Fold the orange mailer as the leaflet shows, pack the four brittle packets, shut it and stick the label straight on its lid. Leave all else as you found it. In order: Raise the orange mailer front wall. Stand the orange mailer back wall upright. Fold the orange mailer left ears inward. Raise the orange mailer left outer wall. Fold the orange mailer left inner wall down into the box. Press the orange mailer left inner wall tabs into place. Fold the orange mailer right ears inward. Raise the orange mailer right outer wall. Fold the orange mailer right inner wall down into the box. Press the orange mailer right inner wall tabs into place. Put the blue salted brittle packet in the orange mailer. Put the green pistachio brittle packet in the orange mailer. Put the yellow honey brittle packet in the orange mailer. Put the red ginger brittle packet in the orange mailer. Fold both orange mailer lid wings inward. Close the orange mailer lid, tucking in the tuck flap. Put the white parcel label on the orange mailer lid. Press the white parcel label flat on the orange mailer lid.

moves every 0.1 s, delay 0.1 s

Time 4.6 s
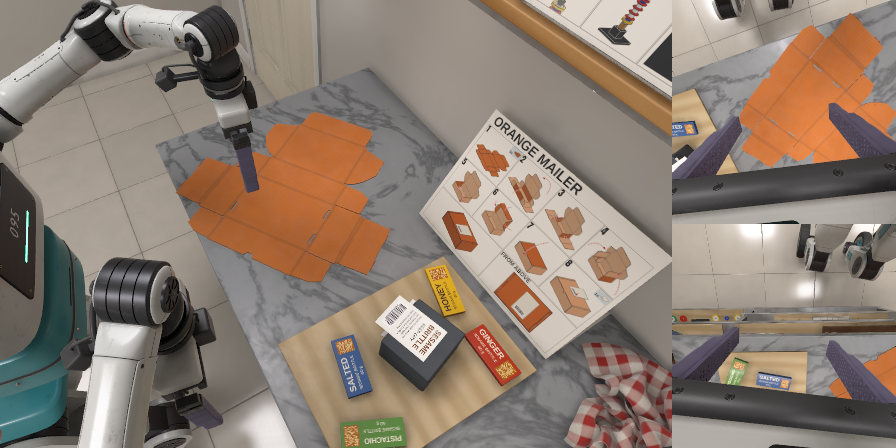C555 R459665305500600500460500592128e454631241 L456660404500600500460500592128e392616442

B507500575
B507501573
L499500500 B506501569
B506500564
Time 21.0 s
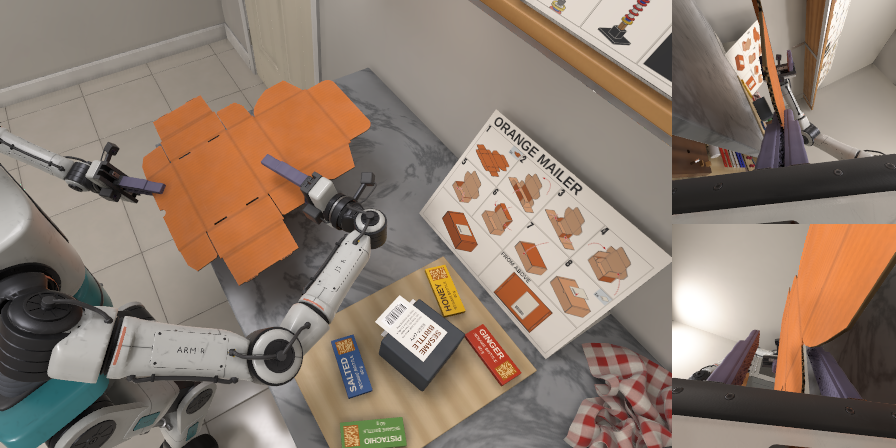C555 R469683414424509564524596514060e478674308 L406699413592478466471406482003e282672443

R500500500500500500460
R500500500500500500469
hold
hold
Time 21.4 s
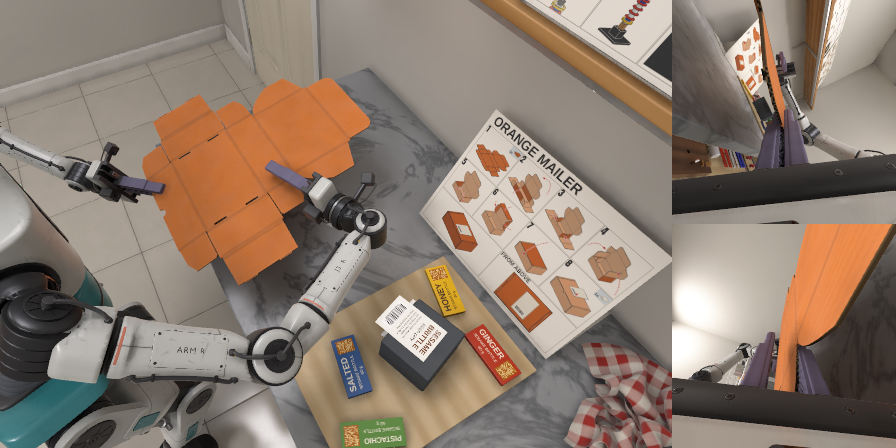C555 R469683414424509564524596514005e478674308 L406699413591478466471406482003e282672443

hold
hold
hold
R499498500501499498500 L499499499496500507500
R498497501502499496500 L499498499492499513500
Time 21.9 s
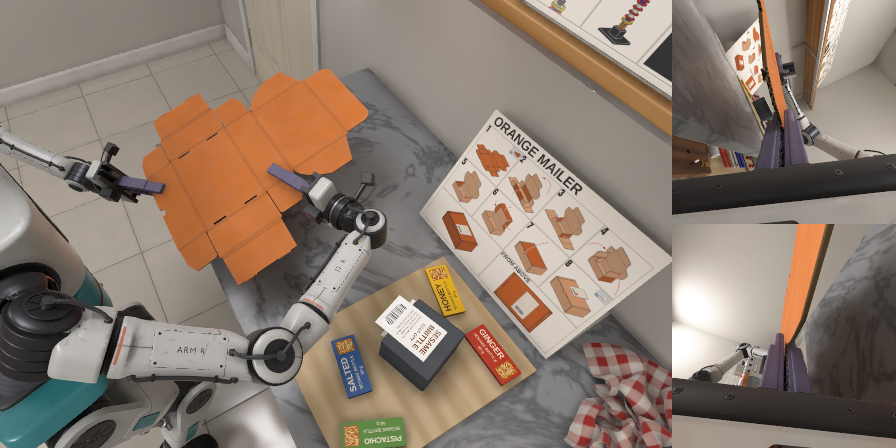C555 R469683414424510564525596515003e478674308 L406699412592481467475404485003e281671443

R497496501503498495500 L498497498491499516500
R497496501503498495500 L499498499490499517500
R497497501503498496500 L500499499490499517500
R497497500503498496500 L500499500490499517500
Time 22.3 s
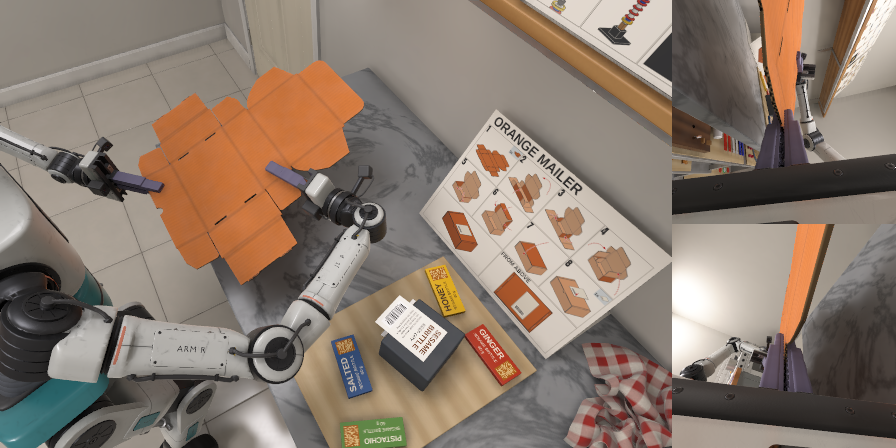C555 R468681414423513563531593519003e479673309 L405698412595498470498400499003e276663444

R496497500503498496500 L501499501490499517500
R496497500503498496500 L502500501490499517500
R496498501503498496500 L502500501490498517500
R496498501503498496500 L503501500490499516500
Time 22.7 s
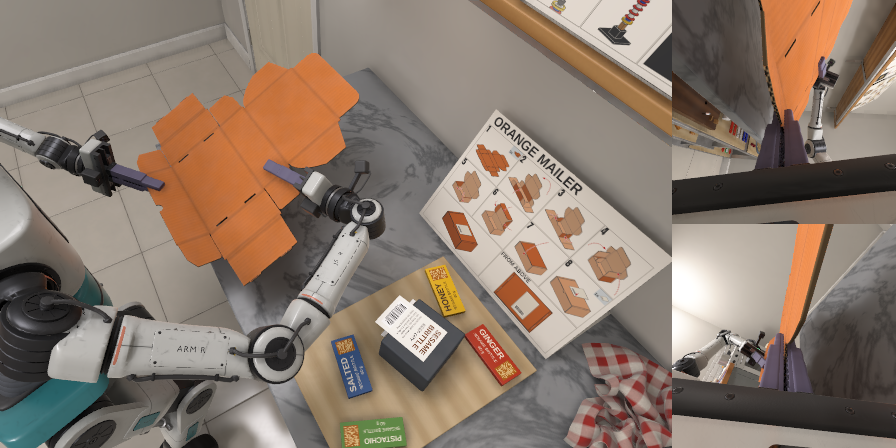C555 R467680414423515562537590524003e479672309 L406697412594517471522404515003e275655445

R497498501502498496500 L503501501491499514500
R497498500502498497500 L503501501493499512500
R497499500502499498500 L503502501494499510500
R498500500501499498500 L504502501494499510500
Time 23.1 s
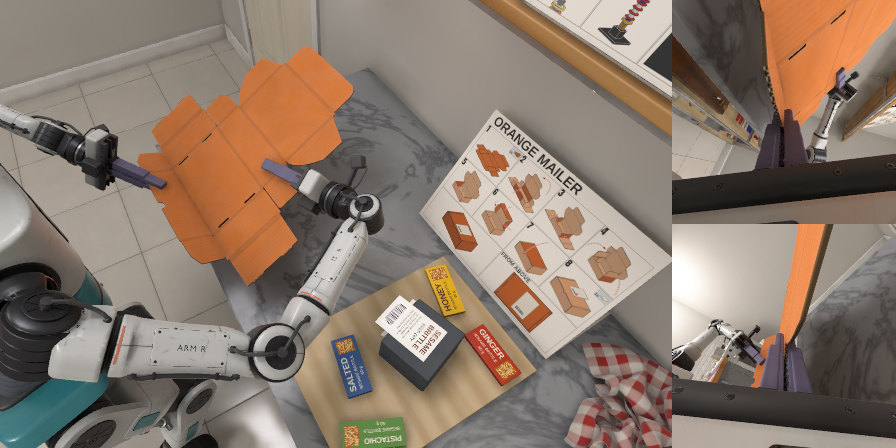C555 R466680415423517561541587528003e479672309 L407697412590530469538411526003e278648449

R498500501502499497500 L504501501493499510500
R497500501502499497500 L503501501494499510500
R497500500502499497500 L504502501493499511500
R497501500502498497500 L506503502491499514500e531463513
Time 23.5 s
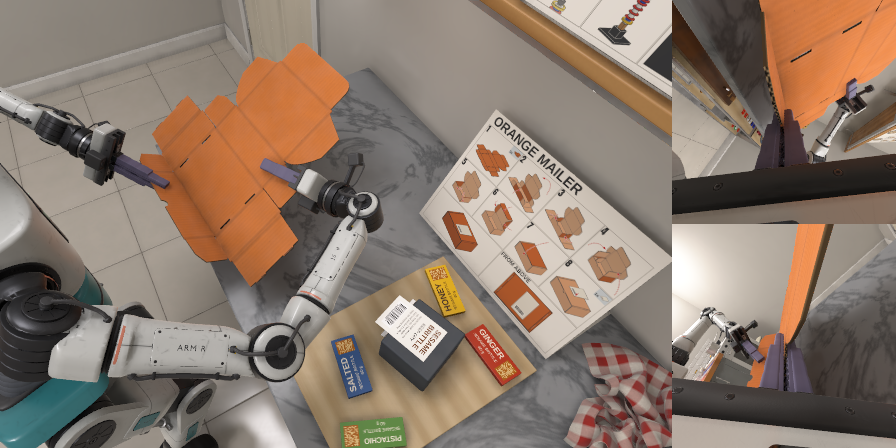C555 R465680415423519561545584531003e479672309 L408698413586540467550422536003e285638454

R497501501503498497500 L506504504491499515500e534458511
R497501501502499497500 L505504504492500512500e529465507
R497501500502499498500 L504503503493500510500e521477504
R497501500502499498500 L504503502493499510500e520484502
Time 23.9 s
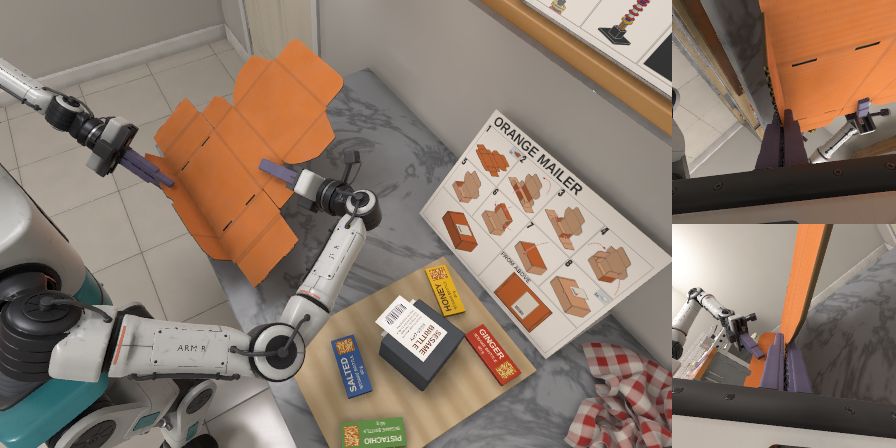C555 R465681415423520560548581534003e479672309 L410699414578550462563437546003e297624457

R497502500502498497500 L506505503492499512500e521484503
R497502501503498496500 L507506504490499514500e527484502
R496503501503498496500 L507507505489499516500e529485502
R497504500503498496500 L508507505489499516500e532486501
